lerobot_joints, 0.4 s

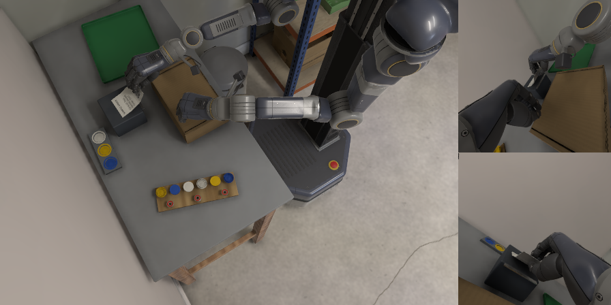R joints -57 -1 67 86 48 -13 -49, 574 -247 921, 64 0 -77, 77 1 64, 0, tips 15 42 122, 21 53 125, 4 54 124, -12 53 122, -28 52 110. L joints -33 12 8 90 26 -53 -28, 471 -86 934, 14 -29 -95, -65 69 -31, 0, tips 15 -41 124, 21 -51 125, 4 -49 125, -12 -51 122, -27 -53 110. Torso joints 693. Base. Camera 657 458 2026, -18 -31 -93, -85 53 -1
{"right_j1.pos": -57.1, "right_j2.pos": -1.2, "right_j3.pos": 66.6, "right_j4.pos": 85.9, "right_j5.pos": 48.3, "right_j6.pos": -13.0, "right_j7.pos": -49.1, "right_grip.pos": 0, "right_thumb_x.pos": 15.2, "right_thumb_y.pos": 41.6, "right_thumb_z.pos": 122.4, "right_index_x.pos": 20.8, "right_index_y.pos": 52.6, "right_index_z.pos": 124.5, "right_middle_x.pos": 4.3, "right_middle_y.pos": 53.7, "right_middle_z.pos": 124.3, "right_ring_x.pos": -12.4, "right_ring_y.pos": 53.0, "right_ring_z.pos": 121.5, "right_little_x.pos": -27.7, "right_little_y.pos": 52.2, "right_little_z.pos": 109.6, "left_j1.pos": -33.1, "left_j2.pos": 11.8, "left_j3.pos": 7.9, "left_j4.pos": 89.8, "left_j5.pos": 26.2, "left_j6.pos": -52.7, "left_j7.pos": -27.6, "left_grip.pos": 0, "left_thumb_x.pos": 14.6, "left_thumb_y.pos": -40.9, "left_thumb_z.pos": 123.9, "left_index_x.pos": 21.2, "left_index_y.pos": -50.8, "left_index_z.pos": 125.4, "left_middle_x.pos": 3.7, "left_middle_y.pos": -49.3, "left_middle_z.pos": 124.9, "left_ring_x.pos": -12.4, "left_ring_y.pos": -50.8, "left_ring_z.pos": 121.6, "left_little_x.pos": -27.2, "left_little_y.pos": -52.9, "left_little_z.pos": 109.6, "t1.pos": 692.9, "forward.pos": 0.0, "left.pos": 0.0, "turn_left.pos": 0.0}

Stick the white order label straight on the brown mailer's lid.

{"right_j1.pos": -59.7, "right_j2.pos": -1.2, "right_j3.pos": 69.3, "right_j4.pos": 85.0, "right_j5.pos": 51.1, "right_j6.pos": -12.4, "right_j7.pos": -51.9, "right_grip.pos": 0, "right_thumb_x.pos": 16.2, "right_thumb_y.pos": 47.8, "right_thumb_z.pos": 120.2, "right_index_x.pos": 20.3, "right_index_y.pos": 45.9, "right_index_z.pos": 121.8, "right_middle_x.pos": 4.5, "right_middle_y.pos": 50.9, "right_middle_z.pos": 122.4, "right_ring_x.pos": -12.4, "right_ring_y.pos": 52.0, "right_ring_z.pos": 120.4, "right_little_x.pos": -27.7, "right_little_y.pos": 52.2, "right_little_z.pos": 109.6, "left_j1.pos": -32.5, "left_j2.pos": 10.1, "left_j3.pos": 7.3, "left_j4.pos": 83.3, "left_j5.pos": 29.7, "left_j6.pos": -45.5, "left_j7.pos": -32.5, "left_grip.pos": 0, "left_thumb_x.pos": 15.8, "left_thumb_y.pos": -44.2, "left_thumb_z.pos": 122.8, "left_index_x.pos": 20.4, "left_index_y.pos": -48.0, "left_index_z.pos": 124.3, "left_middle_x.pos": 3.8, "left_middle_y.pos": -48.8, "left_middle_z.pos": 124.7, "left_ring_x.pos": -12.4, "left_ring_y.pos": -50.7, "left_ring_z.pos": 121.6, "left_little_x.pos": -27.1, "left_little_y.pos": -52.9, "left_little_z.pos": 109.6, "t1.pos": 734.8, "forward.pos": 0.0, "left.pos": 0.0, "turn_left.pos": 0.0}
